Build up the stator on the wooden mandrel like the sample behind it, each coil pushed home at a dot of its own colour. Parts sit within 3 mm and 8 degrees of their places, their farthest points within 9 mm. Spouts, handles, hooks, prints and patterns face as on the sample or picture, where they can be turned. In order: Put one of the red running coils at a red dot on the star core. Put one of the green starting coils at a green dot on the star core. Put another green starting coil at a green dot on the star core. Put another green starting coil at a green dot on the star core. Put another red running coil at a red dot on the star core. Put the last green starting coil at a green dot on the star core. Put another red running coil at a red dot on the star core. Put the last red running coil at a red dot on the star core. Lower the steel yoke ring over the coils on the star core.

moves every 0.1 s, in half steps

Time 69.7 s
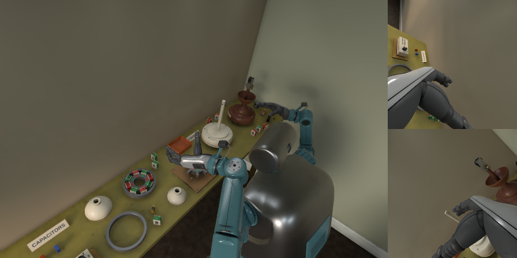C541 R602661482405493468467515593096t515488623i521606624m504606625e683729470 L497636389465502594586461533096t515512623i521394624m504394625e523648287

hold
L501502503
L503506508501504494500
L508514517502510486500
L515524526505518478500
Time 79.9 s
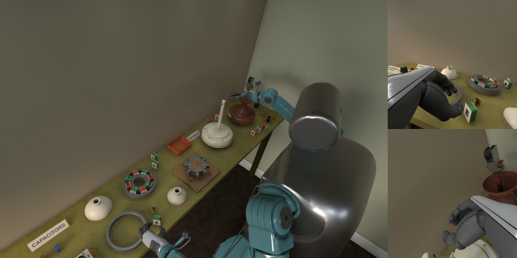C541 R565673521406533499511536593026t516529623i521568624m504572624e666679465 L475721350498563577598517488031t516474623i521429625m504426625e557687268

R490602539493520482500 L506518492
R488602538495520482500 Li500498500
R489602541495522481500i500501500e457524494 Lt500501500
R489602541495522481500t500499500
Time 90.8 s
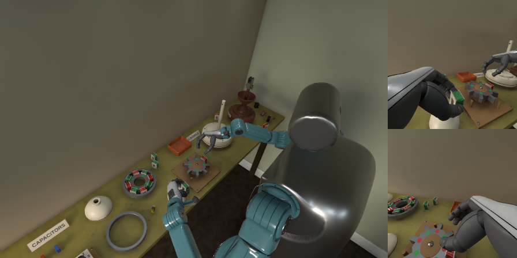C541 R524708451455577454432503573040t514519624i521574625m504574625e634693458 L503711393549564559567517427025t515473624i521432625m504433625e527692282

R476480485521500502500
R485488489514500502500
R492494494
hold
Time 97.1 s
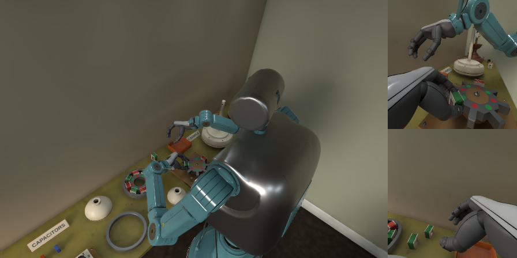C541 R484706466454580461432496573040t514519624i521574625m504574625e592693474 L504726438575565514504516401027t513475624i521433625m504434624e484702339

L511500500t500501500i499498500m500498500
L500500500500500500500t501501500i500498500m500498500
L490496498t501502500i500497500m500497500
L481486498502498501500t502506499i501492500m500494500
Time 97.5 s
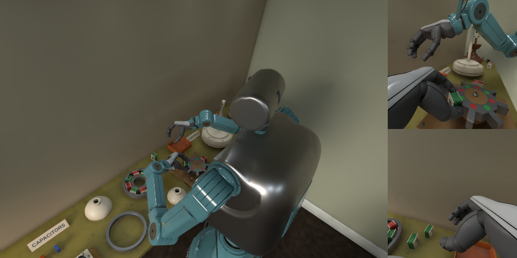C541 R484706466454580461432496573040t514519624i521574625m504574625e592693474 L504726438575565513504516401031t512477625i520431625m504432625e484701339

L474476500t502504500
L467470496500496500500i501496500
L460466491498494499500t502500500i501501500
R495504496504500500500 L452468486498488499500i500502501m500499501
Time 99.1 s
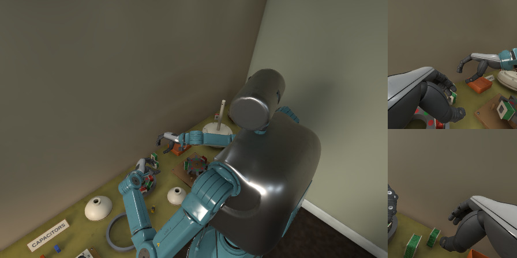C541 R470717458449586493433466566040t514519624i521574625m504574625e582700460 L467716423563563545552509415040t515481624i521426626m504426626e480694316

hold
hold
R496510500
R489522500
R479536498500498500500
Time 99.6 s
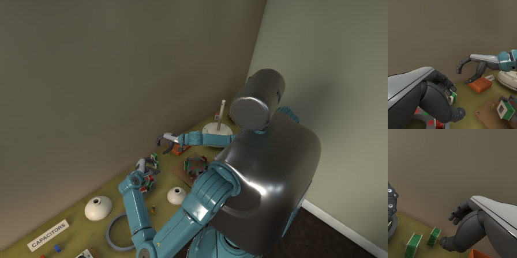C541 R470719458449586493433466566040t514519624i521574625m504574625e582700460 L467716423563563545552509415040t515481624i521426626m504426626e480694316

R473546497500496500500e483498493
R472548499e482498492
R477542499500498500500
R479536498
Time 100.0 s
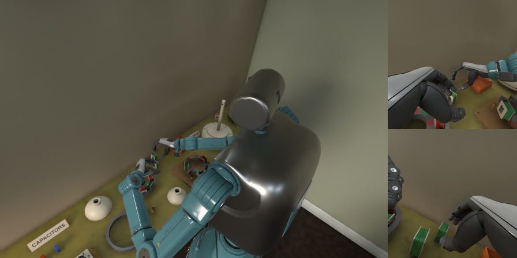C541 R464729457450586492431466565040t514519624i521574625m504574625e578700457 L467716423563563545552509415040t515481624i521426626m504426626e480695316

R483528499
R487522499
R492514499
R496508498
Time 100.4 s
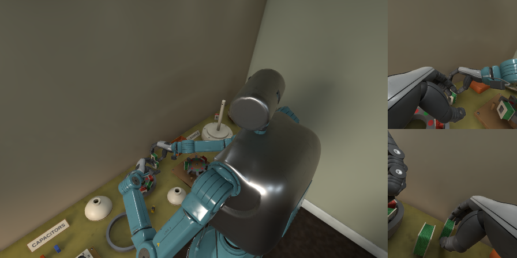C541 R461734457450586492431466564040t514519624i521575625m504574625e575700455 L467716423563563545552509415040t515481624i521426626m504426626e479695316

hold
R500500500
hold
hold
Rt501505500i500496500m500496500 L497500501498494499500
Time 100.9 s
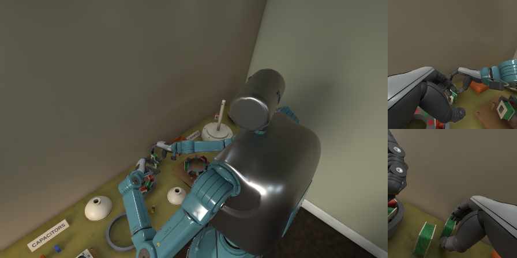C541 R461734457450586492431466564040t514519624i521574625m504574625e575700455 L467716423563563545552509415040t515481624i521426626m504426626e479695316

L492500503499490497500
Ri500496500 L488500503499484497500
Rt500503500i500496500m500496500 L482500505497478497500
Rt500503500i500496500 L478500506494472498500
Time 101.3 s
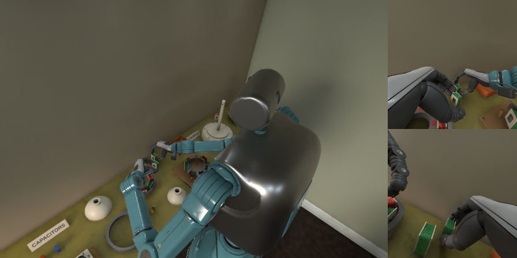C541 R461734457450586492431466564031t515523624i521570625m504569625e575700455 L463716424558563552564506423040t515481624i521426626m504426626e481695315

Rt500498500i500501500m500496500 L473502506494468498500
R500498500m500499500 L473500506497466497500
R500496500t501508499i500494499m500499500 L475500507497466497500
R500486500t501518496i499488497m500496498 L478500506497470497500
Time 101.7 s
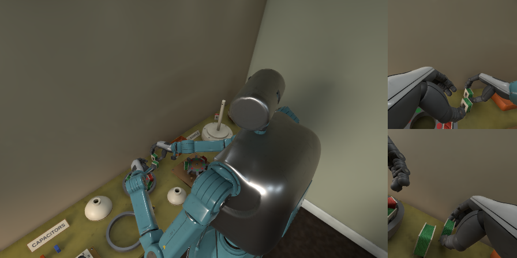C541 R461734457450586492431466564030t515524624i521569625m504568625e575700455 L457716426545563563580502440040t515481624i521426626m504426626e486698316

R500476500t502524494i499484496m501494498 L480500506496474498500
R502462501m501493498 L485500504496480498500
R502448501500498500500t502522494i500485496m501493498 L490500502498486499500
R506432502500492500500e502482536
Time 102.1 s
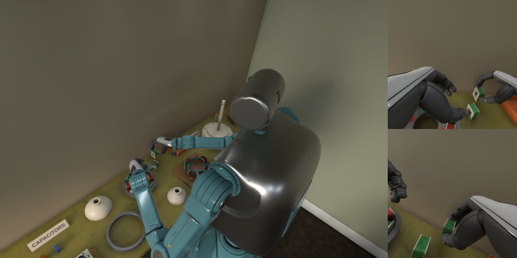C541 R461724457450586491431466564027t515525624i521567625m505567624e575699457 L454716427537564567587500451040t515481624i521426626m504426626e490702319

R510420502500488500500m500493498e505476548
R518412503500484500500t503523493e508472556
R524410504500480500500e513468560
R539418506500478500500e528464562
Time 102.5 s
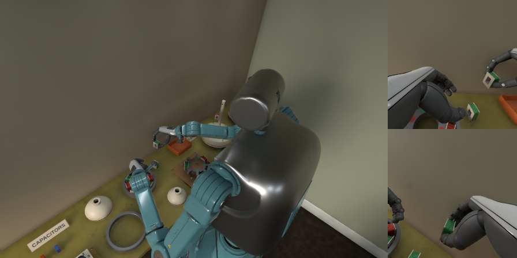C541 R466706458451586485423466554027t514525624i522567625m504567625e577693468 L454716427537564567587500451040t515481624i521426626m504426626e491702319

R553432508500476500500
R572454509500476500500 L500500500
R587476511498476499500
R597492512498474499500
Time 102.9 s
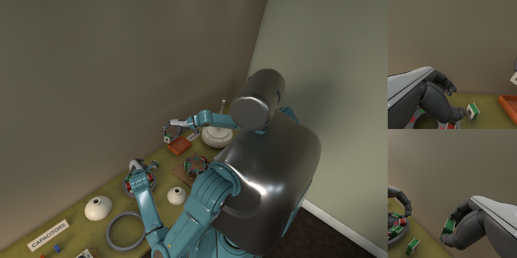C541 R482697459454586477415466540027t515525624i522567625m504567625e589687480 L454716427537564567587500451040t515481624i521426626m504426626e491701319

R604500510498474499500
R606506511498476499500
R604510512500476500500
R593524512500474500500
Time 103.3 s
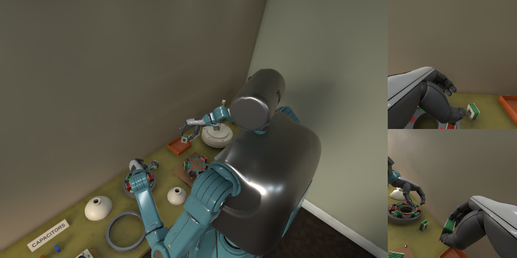C541 R504699461459586469409466524027t515525624i522567625m504567625e613677488 L454716427537564567587500451040t515481624i521426626m504426626e491701319

R580540511498474499500
R561562509498474499500
R546576509498476499500t504523493
R532580507498480499500
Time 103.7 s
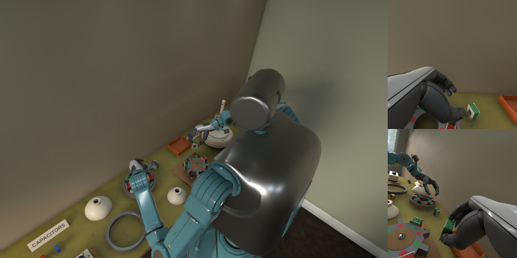C541 R516712463466586462406466507027t515525624i522567625m504567625e625667491 L454716427537564567587500451040t515481624i521426626m504426626e491701319

R519574506500484500500
R512558503500486500500
R509540500500490500500
R504520500e496506498
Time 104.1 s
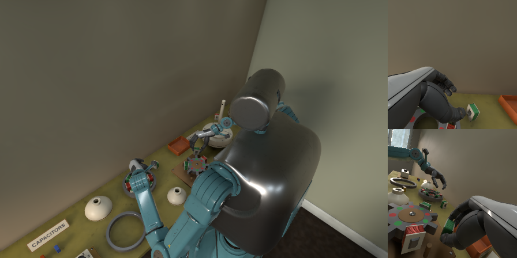C541 R519723463469586459406466499027t515525624i522567625m504567625e624668491 L454716427537564567587500451040t515481624i521426626m504426626e491701319

hold
hold
hold
R498506495501500494500 L505506509
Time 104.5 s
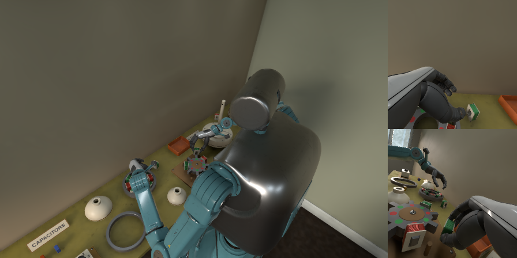C541 R519724463470586459406466499027t515525624i522567625m504567625e624668491 L454716427537564567587500451040t515481624i521426626m504426626e491702319

R495512491498500488500 L511514520
R495514487497500488500 L517526531498500499500
R496512485498500488500 L522534540
R497508481499500493500 L527536544
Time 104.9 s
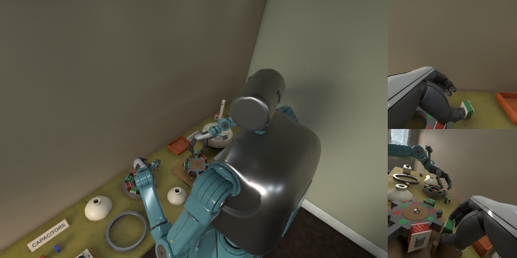C541 R518726460477588458403474500027t515525624i522567625m504567625e620668492 L458722434538564567587500451040t515481624i521426626m504426626e493704325

R500502480 L526536542
R501500477 L519536532
R502500475 L514536523
R501500477 L508534517
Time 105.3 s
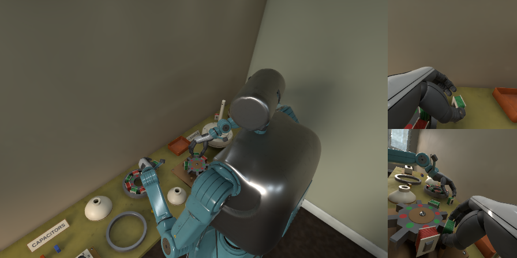C541 R518726456477588458403475500027t515525624i522567625m504567625e620669492 L462729441538564567587500451040t515481624i521426626m504426626e497706331

R499500482 L508532512
R500502489t505523493 L506524507
R501502494 L503516503
L501508503
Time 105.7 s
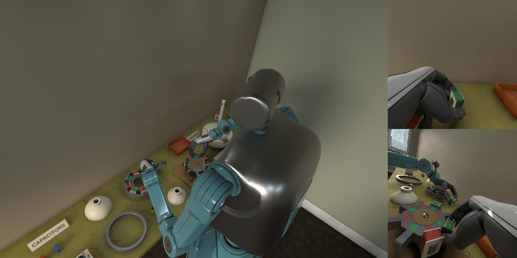C541 R519726454477588458403475500027t516525624i522567625m504566625e620670491 L463734442537564567587500451040t515481624i521426626m504426626e498707333

hold
L500500500
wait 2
R500500500t502512497i499493498m500497499
R501500503t501500500i500499500m500499500e498492506
Rt500499500i500501500m500501500
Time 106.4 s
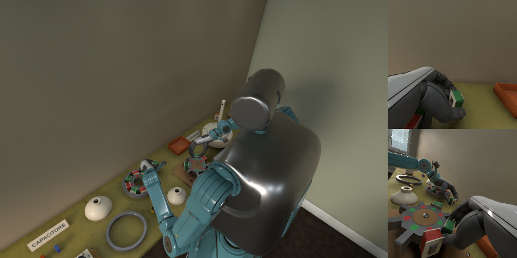C541 R519726454477588457403475500028t516524624i521568625m504567625e619669492 L463734442537564567587500451040t515481624i521426626m504426626e498707333

R502500505t500499500i500501500m500502500
R501500513t500498500i500502500m500503500
R500500524i500502500
R499500528
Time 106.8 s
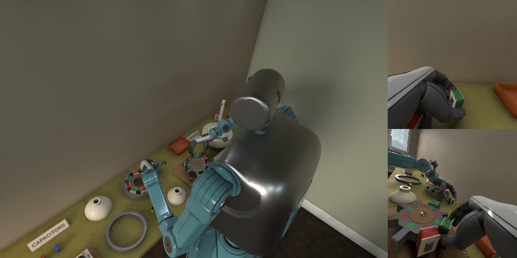C541 R519726457477588457403475500033t516522624i522570625m504570625e619668493 L463734442537564567587500451040t515481624i521426626m504426626e498707333

R499500528
R499500517m500501500
R499500506t499500500
Rm500501500
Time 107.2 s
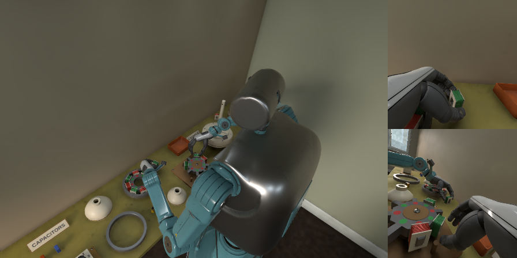C541 R518726461477588457403475500034t516522624i522571625m504571625e619667493 L463734442537564567587500451040t515481624i521426626m504426626e498707333

Rm500501500
R500500500
R500500500501500498500t500506500i499495500m500495500 Lt500496501i500506500m500506500
R501500498501502494500t500512500i499489500m500489500
R499502497500506489500t500512500i500489500m500489500 Lt500495500i500506499m500506499
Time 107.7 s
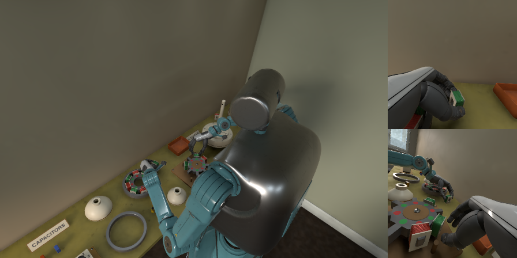C541 R519727460480588458403478501021t515529625i521565625m504565625e619667493 L463734442537564567587500451032t515478625i521431626m504431626e498707333

R499502497500510485500t500506498i500497499m500499499 Lt500494500i500507500m500506500
R499502497500512480500t500501500i500498500m500499500 Lt500494500m500506500
R497502497500514480500t500501500i500499500m500499500 Lt500499500i501500500m500502500
R497502497502514481500t501510498i500492499m500495500 Lt500490497i500504498m501502498
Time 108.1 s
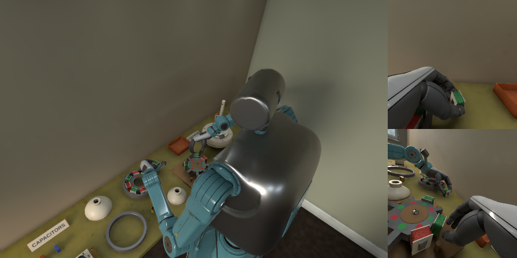C541 R519727460488591459401491510014t515533624i521561625m504562625e617667493 L463734442537564567587500451029t515477625i521434626m504434626e498707333

R500502496501512483500t500501500i500499500m500499500 Lt501481494i500510496m501504497
R500502491500510485500t500503500i500498500m500499500 L500496500t502474492i499515495m501507497
R500502485500506491500t500508497i500495498m500497499 L500488500t502477493
R502500481t500501500i500499500m500499500 L500478500i499515495m500509497
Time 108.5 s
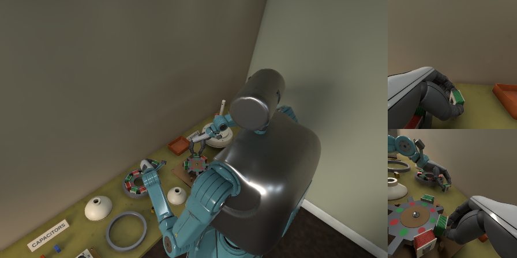C541 R519727458493592461401499516003t515540623i521557625m504559625e615669493 L463733442538564567587500451026t515474624i521434625m504433625e498707333

R501500478t501504499i500496499m500498500 L500466500
Rt501500500 L500460500
R501502487498498499500i500498500 L498458499
R502502496t501500500 L499464497
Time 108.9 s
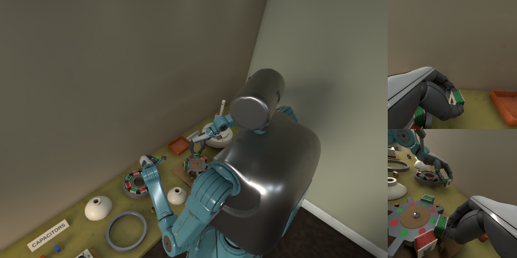C541 R519727458493592461401500517003t515540623i520557625m504558625e615670493 L463724443537564567587500451025t515474624i521434625m504434625e498707334

R501502507t501499501 L501472498
R502502512t501498501i501499500 L500484500
Rt500498501
Rt500495501i500503501m500501501
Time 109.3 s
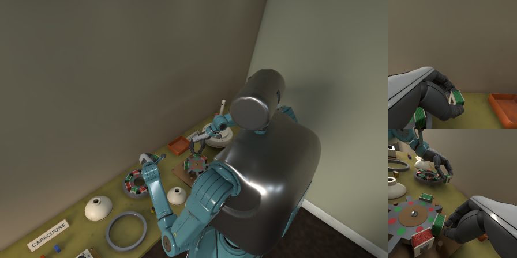C541 R519728460494592461401500516004t515538624i521556625m504558625e615669493 L463722442537564567587500451025t515474624i521434625m504434625e497707334

hold
hold
R499492502t500494500i500506500m500505500
R501484503t500490500i500511500m500510500e499486508
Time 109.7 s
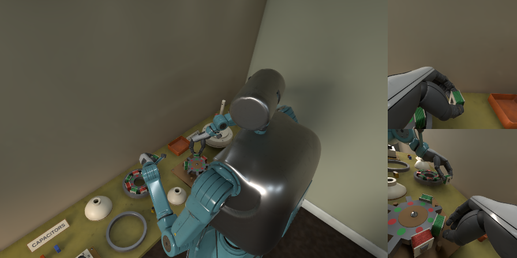C541 R519726460494592461401500516014t515532624i521561626m504561626e615669493 L463722442537564567587500451025t515474624i521434625m504434625e497707334

R503474503t500486500i500515500m500515500
R507466503
R519460497503498499500 L500498500t503477493
R533458495506498496500
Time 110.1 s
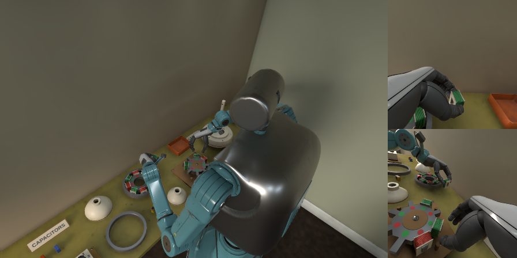C541 R522719460494592462401500515039t515520624i521574626m504574626e617664495 L463722442537564567587500451025t515474624i521434625m504434625e497707334

R548458501511496496500
R558462512513494495500t500499500
R568468529516492494500
R572474546516492494500
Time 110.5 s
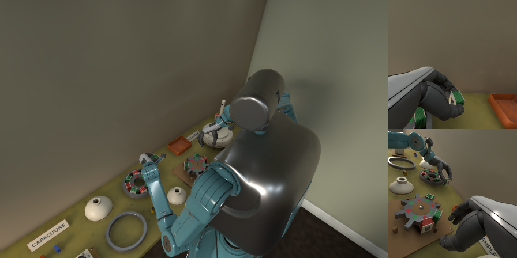C541 R535712465499596472401502511040t515519624i521574626m504574626e627656495 L463722442538564567587500451025t516474624i521434625m504434625e497707334

R576480557515494496500
R580488561513494495500
R587494561511494494500
R591496557511494494500
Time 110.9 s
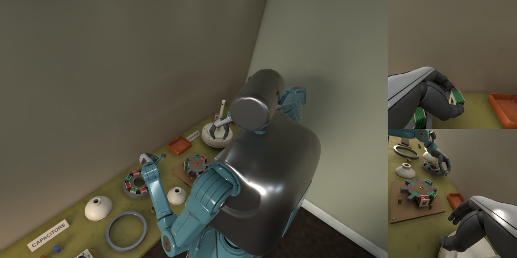C541 R552709478503598481400505507040t515519624i521574626m504574626e642643490 L463722442538564567587500451025t516474624i521434625m504434625e497707334

R593496553513494495500
R593498553515494496500
R586498559515494496500
R578498566516494494500
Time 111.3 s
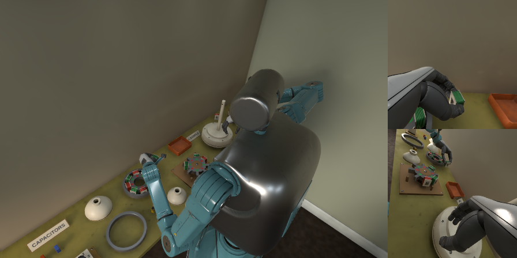C541 R571709490507599492400507504040t515519624i521574626m504574626e654630481 L463722442538564567587500451025t516474624i521434625m504434625e497707334

R565498576514494493500
R554498587513494495500
R534500593513494495500
R516502594513494495500
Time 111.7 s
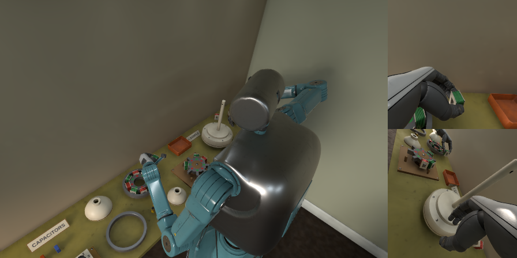C541 R581709509511599502401511501040t515519624i521574626m504574626e657627478 L463722442537564567587500451025t516474624i521434625m504434625e497707334

R493506593513494495500
R474510589512494497500
R456514588512496497500
R442516588513496495500
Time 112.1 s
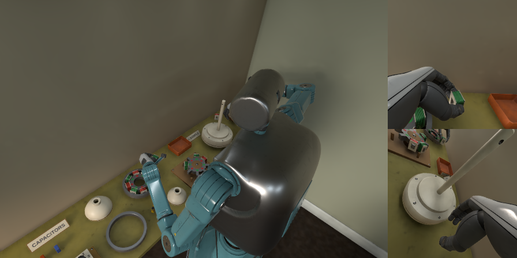C541 R575711528513599510401513498040t515519624i521574626m504574626e649636486 L463722442537564567587500451025t516474624i521434625m504434625e497707334

R436516588513496495500e425554548
R437516584513496495500
R443514576512496497500
R453514563510496498500
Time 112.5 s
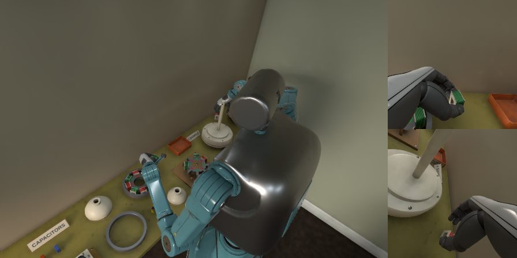C541 R562714546515597518401516496040t515519624i521574626m504574626e633647495 L463722442537564567587500451025t516474624i521434625m504434625e497707334

R464510548510496498500
R475506533
R488502517
hold
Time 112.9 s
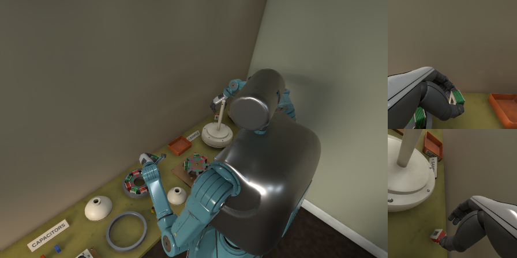C541 R558715552516596522402517495040t515519624i521574626m504574626e624650497 L463722442537564567587500451025t516474624i521434625m504434625e497707334

hold
hold
hold
R500512504
R498524510
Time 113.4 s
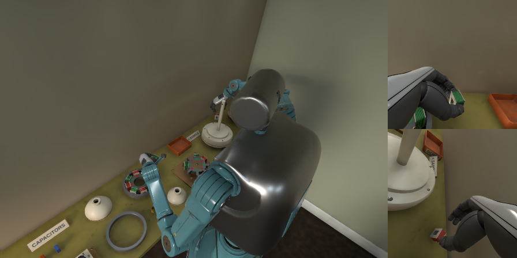C541 R558717552516596522402517495040t515519624i521574626m504574626e624650497 L463722442537564567587500451025t516474624i521434625m504434625e497707334

R497540518500502500500
R497550523
R497554523500502500500
R499550517500502500500
